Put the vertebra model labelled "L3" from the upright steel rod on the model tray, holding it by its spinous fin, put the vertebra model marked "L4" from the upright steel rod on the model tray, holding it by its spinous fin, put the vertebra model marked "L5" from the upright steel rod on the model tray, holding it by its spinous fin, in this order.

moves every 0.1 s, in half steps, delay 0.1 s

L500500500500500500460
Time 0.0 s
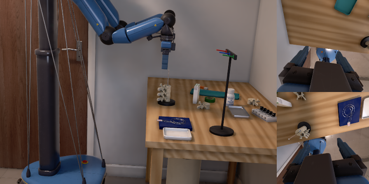C515 R539583687500600500491500400094e465548705 L552583814500600500491500400094e476548821

L490504499500496498460
L476510499502490496460
L456520498502484494500
L436528496505478490460
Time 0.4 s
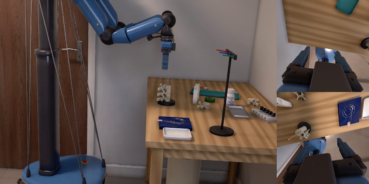C515 R539583687500600500491500400094e465548705 L547586813503600501499501400071e469552821

L420532498507474488468
L412532497505470488500
R498498500 L408532499505468486500
L408530501507468486500
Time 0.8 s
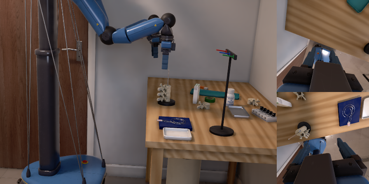C515 R539583687500600500491500400094e465548705 L528593813512599507521504402039e447562822

L406528503509468486500
L406524503509468486500
L404520505507468486500
L403518507507468486500
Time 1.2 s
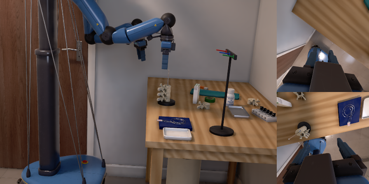C515 R539583687500600500491500400094e465548705 L507598814520596517545506411039e422566826

L403516509509468486500
L401512509509466484500
L401508509509466484500
L401506511509466484500
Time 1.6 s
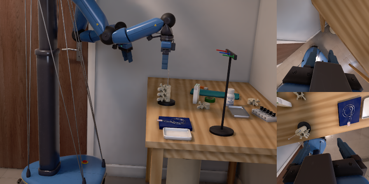C515 R539583687500600500491500400094e465548705 L485601816525592529567505426039e402563837

L407502511507468486500
L419498508507472488500
L438498507507476490500
L458498504504484492500
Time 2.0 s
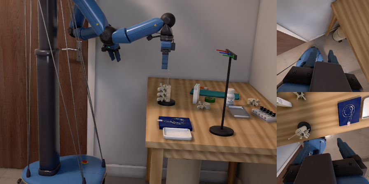C515 R539583687500600500491500400094e465548705 L467601818528587540582501442039e397558853

L476498501502490496500
hold
L498500500
hold
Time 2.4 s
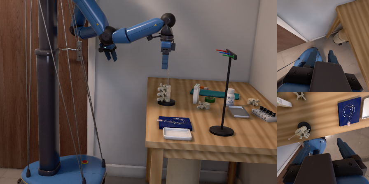C515 R539583687500600500491500400094e465548705 L464601818528586542584500446039e399558856

hold
B501499499
B505497495
B509494489
B513491484
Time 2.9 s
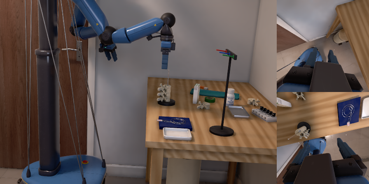C515 R539582685500600500490500400094e466548703 L465601817528586542583500445039e402558854

B518489480
B522486476
B525483471
B528481467
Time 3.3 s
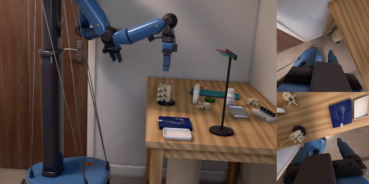C515 R541583669500600500483500401094e469548691 L476601805531587540580500439039e416558846

B531480464
B533478462
B535477459
B536476458
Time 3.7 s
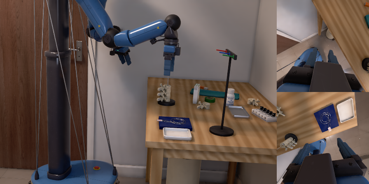C515 R541583643500600500472500404094e472548672 L492601785535587536572500431039e438558832

B537475457
B537474457
B537475457
B536476458
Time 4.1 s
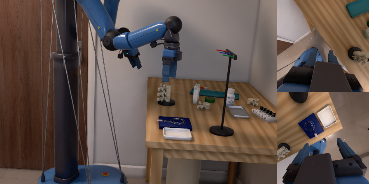C515 R537583612500600500460500408094e473548650 L508601759539587531562500422039e461558813

B534477460
B532478462
B530480465
B527483469
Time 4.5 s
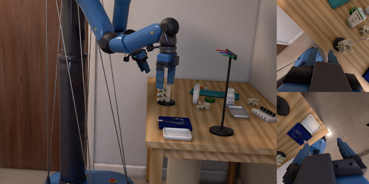C515 R530583584500600500449500414094e471548630 L519601734543586526552500415039e478558794

B524485472
B520487476
B516489481
B512492486
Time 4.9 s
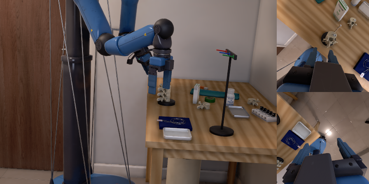C515 R524583566500600500442500419094e469548619 L525601717545586523545500411039e488558781

B508495491
hold
hold
hold
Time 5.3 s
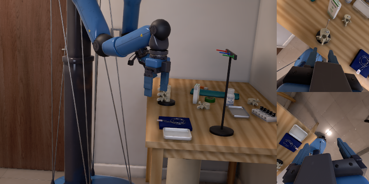C515 R521583561500600500440500420094e468548616 L526601712545586522543500410039e490558778

hold
hold
hold
hold
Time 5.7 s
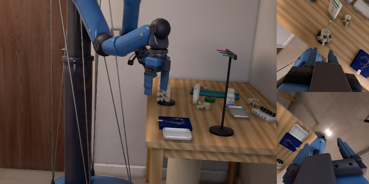C515 R521583562500600500440500420094e468548616 L526601713545586521543500410039e490558779

hold
hold
hold
hold
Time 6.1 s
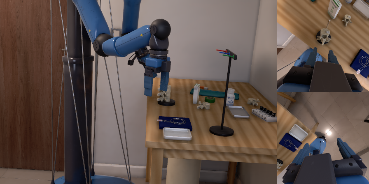C515 R521583562500600500440500420094e468548616 L526601712545586522543500410039e490558779

L508518502500500500491
L518540507500502500500
L527560512
L533570514500502500500
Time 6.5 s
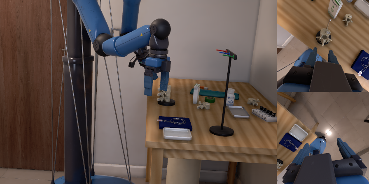C515 R521583562500600500440500420094e468548616 L529607713545586521542500409039e486557779

L529562516
L523546513
L516528507
L508514502
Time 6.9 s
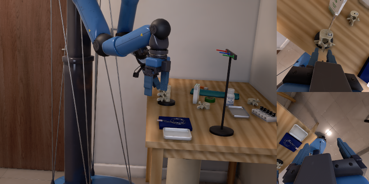C515 R521583562500600500440500420094e468548616 L535619716545587521542500409030e481557778

hold
hold
hold
L500500498
L502500496500500500470
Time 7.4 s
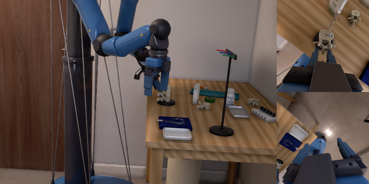C515 R521583562500600500440500420094e468548616 L536620716546586521542500409030e481557778

hold
hold
hold
hold
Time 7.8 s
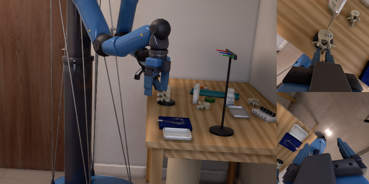C515 R521583562500600500440500420094e468548616 L536620716546586521542500409007e481557777

hold
hold
hold
L500488500
L500476500
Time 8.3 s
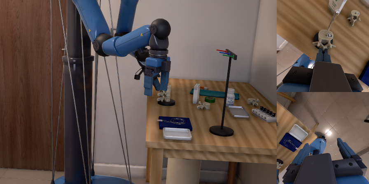C515 R521583562500600500440500420094e468548616 L536620716546586521542500409006e480557777

L500458500
L500440500
L500420500
L500406500
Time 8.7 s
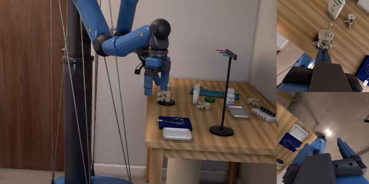C515 R521583562500600500440500420094e468548616 L536609716545587521542500409006e480557778

L500400500
L508402502
L541430510500502500500
L579462522500504498500
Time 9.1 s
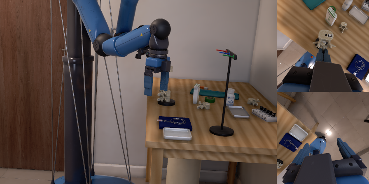C515 R521583562500600500440500420094e468548616 L538588716545587520541500409006e478558773

L596486531
L598500533500504496500
L600508538
L600512542502504498500
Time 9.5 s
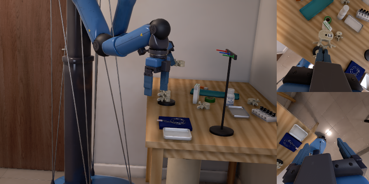C515 R521583562500600500440500420094e468548616 L558586723546587519539499408006e472562757

L596516545502504498500
L594518545500504498500
L594520547500504498500
L591524549500504498500
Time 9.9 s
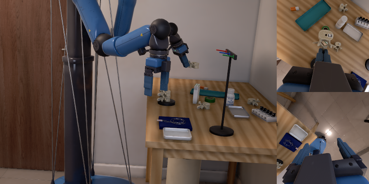C515 R521583562500600500440500420094e468548616 L579590733547586517536499407006e481565745

L589528549502504498500
L587530549502504498500
L585532549500504500500
L585532551500504500500
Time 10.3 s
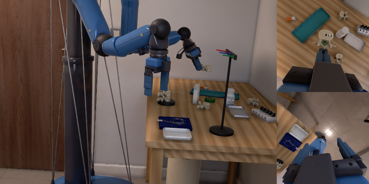C515 R521583562500600500440500420094e468548616 L599596744548586516533500406006e496566741

L585534553500504500500
L583538553500504500500
L581538553500504498500
L581540553500504498500
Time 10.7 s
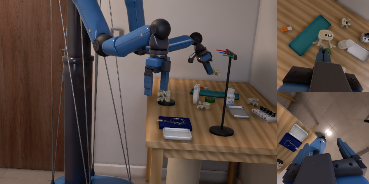C515 R521583562500600500440500420094e468548616 L617604755548587515530500405006e512564742

L581542553500504500500
L579540552500504500500
L569538548500504500500
L560534541500504500500
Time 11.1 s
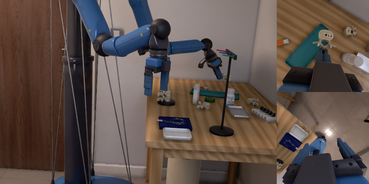C515 R521583562500600500440500420094e468548616 L635613766548587513527500404006e530559747

L544524530
L529514522
L514506509
L502502502
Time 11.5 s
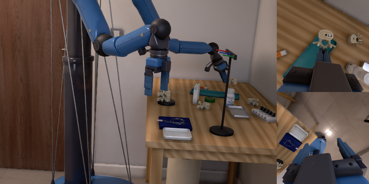C515 R522583562500600500440500420094e468548616 L644618772548587512525500403006e538554750

L498500500
hold
hold
hold
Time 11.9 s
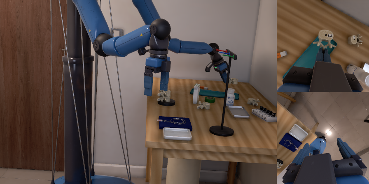C515 R521583562500600500440500420094e468548616 L644618772548587512525500403006e538554750

hold
L498518500500502500500
L496538500
L496558500
L498570500502502500500
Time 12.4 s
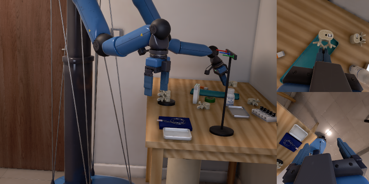C515 R521583562500600500440500420094e468548616 L643626772548587512524500403006e540553750

L498562500
L498546498
L500528500
L498514500500500500517
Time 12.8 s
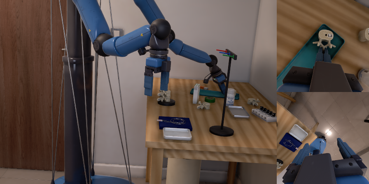C515 R522583562500600500440500420094e468548616 L643638772548587512523501403006e545550751

L498506500
hold
hold
hold
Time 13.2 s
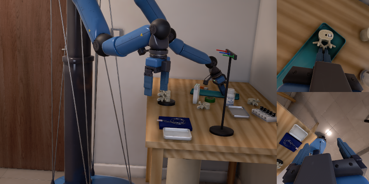C515 R521583562500600500440500420094e468548616 L643638772548587512523501403006e546549751

hold
hold
hold
hold
hold
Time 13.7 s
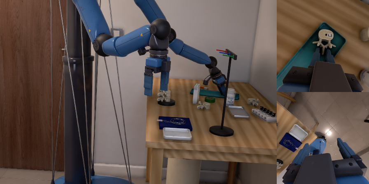C515 R521583562500600500440500420094e468548616 L643639772548587512523501403023e546549751

hold
hold
L498480500
L496460498
L487442489
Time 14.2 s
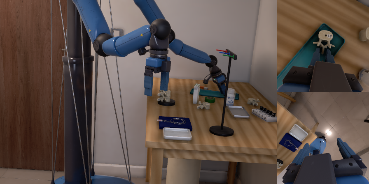C515 R522583562500600500440500420094e468548616 L643634772548587512523501403023e542552750

L475430477498498500517
L460436456
L447448435
L440460425500498502500
